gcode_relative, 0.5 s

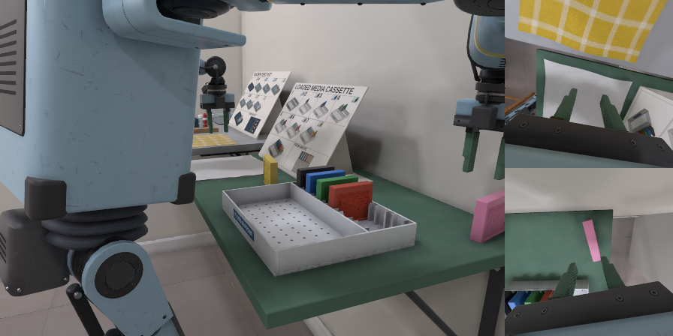R 449 -497 133, 0 1 -100, -23 -97 -2, 44. L 490 311 114, 0 -1 -100, 91 -42 0, 44. Base. Camera -276 -643 308, 67 69 -27, 71 -70 -1

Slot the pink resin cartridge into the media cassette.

T1 G91 G1 X6.9 Y-12.9 Z-16.5 A-0.1 B0.1 C0.8 S43.5
